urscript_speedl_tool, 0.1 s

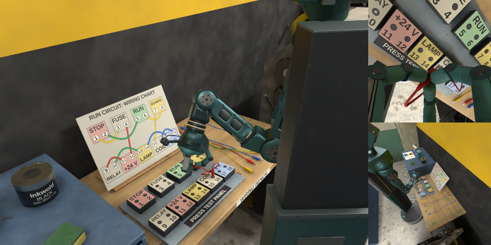R 4 601 770, -5 99 15, 45 -11 89, 9, tips 0 -13 136, 9 5 134, -12 7 136. Base. Camera 757, -2 48 87, 100 4 0

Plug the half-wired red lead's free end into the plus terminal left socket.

speedl(in_tool([-0.110, -0.225, 0.011, 0.22, -0.15, -0.48]), a=5)
rq_move(255)
set_thumb([0.000, 0.000, 0.000])
set_index([0.000, 0.000, 0.000])
set_middle([-0.010, 0.000, 0.009])
set_base([0.000, 0.000, 0.00])
